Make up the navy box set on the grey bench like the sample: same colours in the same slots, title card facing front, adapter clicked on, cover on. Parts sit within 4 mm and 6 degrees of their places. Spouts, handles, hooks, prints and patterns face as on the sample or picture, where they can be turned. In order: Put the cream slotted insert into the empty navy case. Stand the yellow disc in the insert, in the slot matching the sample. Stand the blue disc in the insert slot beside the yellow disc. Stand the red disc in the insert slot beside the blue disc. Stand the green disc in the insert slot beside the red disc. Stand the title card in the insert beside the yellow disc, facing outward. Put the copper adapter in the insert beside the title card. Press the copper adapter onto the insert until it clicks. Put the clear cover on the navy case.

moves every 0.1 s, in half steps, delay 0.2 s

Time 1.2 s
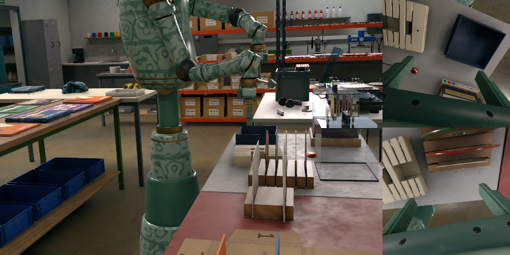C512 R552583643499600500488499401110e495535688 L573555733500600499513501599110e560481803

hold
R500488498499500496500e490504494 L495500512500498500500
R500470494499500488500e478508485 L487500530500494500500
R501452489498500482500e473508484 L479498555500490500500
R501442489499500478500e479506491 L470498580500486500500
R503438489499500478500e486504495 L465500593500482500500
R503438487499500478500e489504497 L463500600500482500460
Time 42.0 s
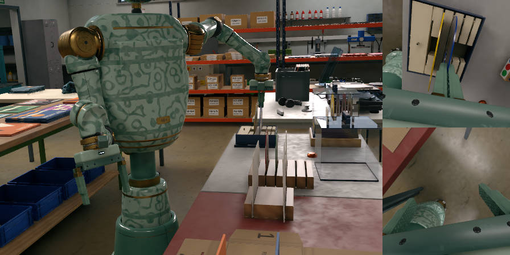C512 R442604516519596478426499433110e424582593 L583589765497600501597503476001e526492756

hold
hold
L498488500
L500468500
L501448496
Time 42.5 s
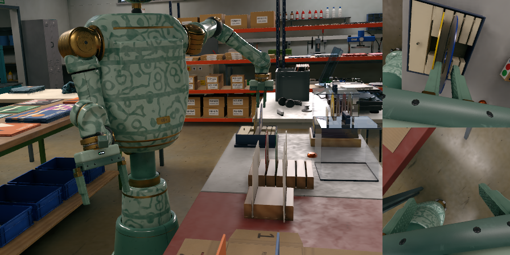C512 R442604516519596478426499433110e424582593 L583589765497600501597503476018e525492756

L503438487
L509444471
L517464444
L524482422
L528494404
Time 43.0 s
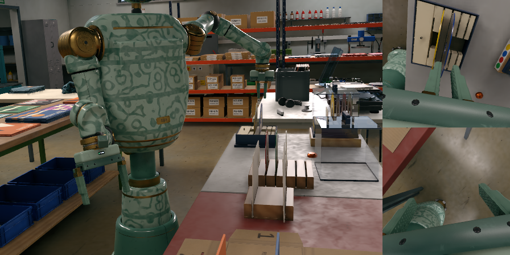C512 R442604516519596478425499433110e424581593 L584576760497600501597503476018e524484755

L525502395
L522502391
L519502392500500498500e539506484
L514502391e539512484
L508502391
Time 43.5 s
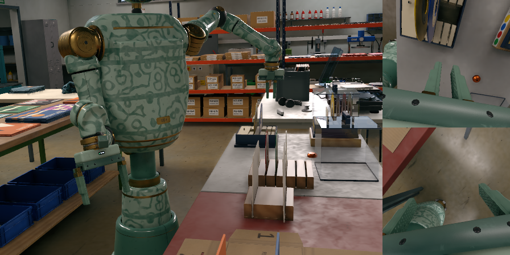C512 R442604516519596478425499433110e424581593 L591575732497600501597503476018e534482750

L504502390
L500502391
L496502392
L489504391
L485504390
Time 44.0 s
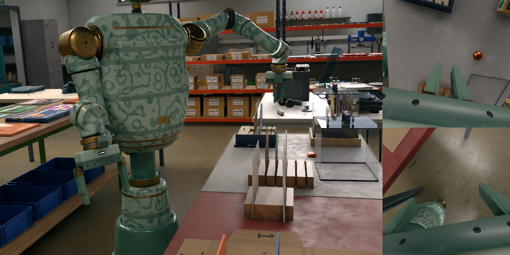C512 R442604516519596478425499433110e424581593 L592576702498600501597502476018e547487744

L479502392
L473502393
L470502396500500498500
L466502397
L462502398
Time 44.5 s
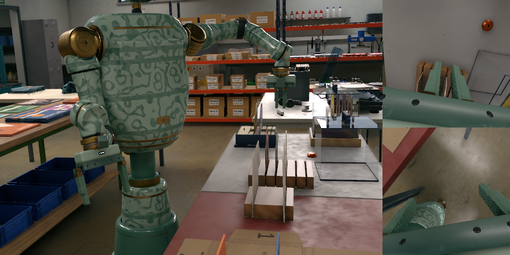C512 R442604516519596478425499433110e424581593 L586577673499600501597502476018e560501734

L456504400
L453504401e537566425
L449502401e534556413
L451506411500502498500
L457518426
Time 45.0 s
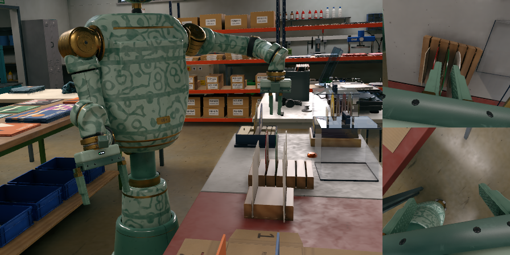C512 R442604516519596478426499433110e424582593 L575578645499600500597501477018e570520714

L466528447
L480534470
L491528488
hold
hold
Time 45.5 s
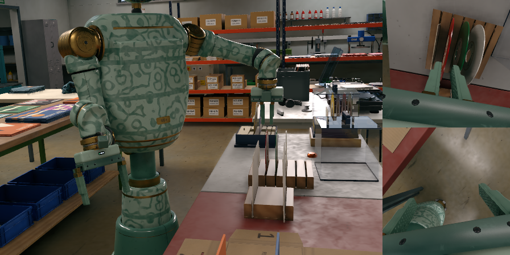C512 R442604515519596478426499433110e424581593 L566584629500600500597500476018e572529701

hold
hold
L500518500
L500536502
L500540502
